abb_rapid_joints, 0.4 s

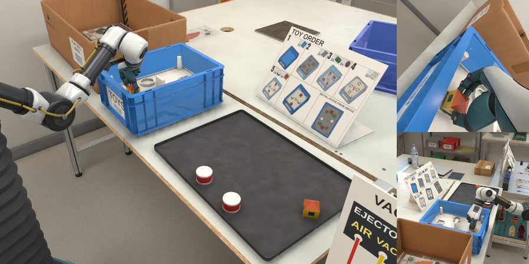R joints 40 2 81 33 -95 -63, 599 -162 117, 18 -6 -98, 36 93 1, 33, tips 15 21 124, 24 69 125, 6 70 125, -10 43 56, -22 42 51. Torso joints 452. Base. Camera -231 -1023 746, 67 46 -58, 56 -83 -1
MoveAbsJ [40.1,2.4,80.5,33.3,-95.1,-62.9], vmax, fine, tool0;
g_MoveTo 33.3;
Set_thumb [14.9,21.2,124.2];
Set_index [23.8,69.2,125.2];
Set_middle [5.9,69.7,125.0];
Set_ring [-10.0,42.8,55.8];
Set_little [-21.9,41.6,50.7];
Set_torso [451.6];
Set_base [0.0,0.0,0.0];

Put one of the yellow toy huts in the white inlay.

MoveAbsJ [39.4,2.4,79.2,33.2,-93.4,-64.0], vmax, fine, tool0;
g_MoveTo 18.8;
Set_thumb [14.9,35.2,121.2];
Set_index [23.0,62.0,123.5];
Set_middle [6.9,63.7,123.0];
Set_ring [-10.2,43.0,55.7];
Set_little [-21.2,40.8,51.3];
Set_base [0.1,0.0,0.0];
